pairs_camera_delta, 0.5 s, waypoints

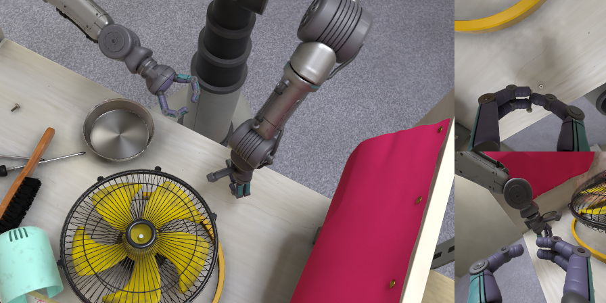R -62 -77 860, 75 66 -2, -66 75 -2, 13, tips 0 -13 84, 8 12 85, -8 12 85. L 13 63 948, -17 45 88, -36 -86 37, 0, tips 0 6 83, 8 -5 84, -8 -5 84. Camera 913, 15 -44 -89

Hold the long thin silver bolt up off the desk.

R: position x=+2 y=+0 z=+0 rotation rx=+7.2 ry=+19.7 rz=-4.4 grip=+1 thumb thumb_x=+0 thumb_y=+0 thumb_z=+0 index index_x=+0 index_y=+1 index_z=+0 middle middle_x=+0 middle_y=+1 middle_z=+0 | L: position x=-22 y=-68 z=-77 rotation rx=-1.7 ry=-10.9 rz=-7.5 thumb thumb_x=+0 thumb_y=-3 thumb_z=-2 index index_x=+0 index_y=+3 index_z=-1 middle middle_x=+0 middle_y=+2 middle_z=-1
